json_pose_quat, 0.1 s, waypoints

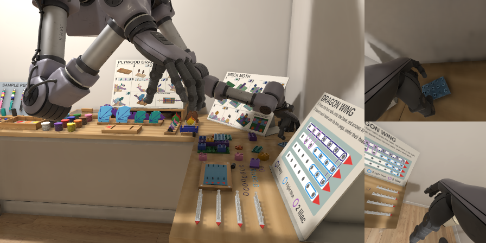R 451 -330 308, 0 0 -100, 100 0 0, 96, tips 15 -12 123, 26 105 124, 5 106 125, -16 106 122, -40 102 103. L 564 417 37, -1 -1 -100, -44 -90 2, 30, tips 16 -16 113, 24 -78 116, 5 -44 73, -11 -40 65, -27 -38 58. Base. Camera 752 -841 414, -47 85 -25, 88 48 -1
{"right": {"position": [0.451, -0.330, 0.308], "rotation": [0.002, 0.707, 0.707, 0.001], "gripper": 0.096, "thumb": [0.015, -0.012, 0.123], "index": [0.026, 0.105, 0.124], "middle": [0.005, 0.106, 0.125], "ring": [-0.016, 0.106, 0.122], "little": [-0.040, 0.102, 0.103]}, "left": {"position": [0.564, 0.417, 0.037], "rotation": [0.006, 0.974, -0.226, -0.006], "gripper": 0.030, "thumb": [0.016, -0.016, 0.113], "index": [0.024, -0.078, 0.116], "middle": [0.005, -0.044, 0.073], "ring": [-0.011, -0.040, 0.065], "little": [-0.027, -0.038, 0.058]}, "base": [0.000, 0.000, 0.000]}

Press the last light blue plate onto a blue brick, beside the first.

{"right": {"position": [0.450, -0.330, 0.308], "rotation": [0.000, 0.711, 0.703, 0.001]}, "left": {"position": [0.564, 0.416, 0.036], "rotation": [0.005, 0.973, -0.231, -0.006], "gripper": 0.036, "thumb": [0.015, -0.011, 0.113], "index": [0.024, -0.081, 0.114], "middle": [0.005, -0.044, 0.075], "ring": [-0.011, -0.040, 0.067], "little": [-0.027, -0.037, 0.060]}}
